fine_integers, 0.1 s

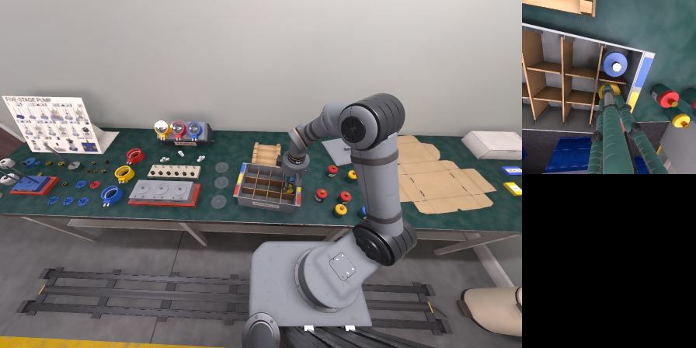R 434 38 75, -1 0 -100, 70 -72 0, 25. Base. Head 0 54. Camera 13 169 762, 58 0 -81, 0 -100 0
43404,3786,7529,-29094,-11794,105,2485,0,0,0,-2,9500

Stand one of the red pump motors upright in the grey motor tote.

43404,3786,8129,-29092,-11803,113,2486,1,1,0,-22,9498
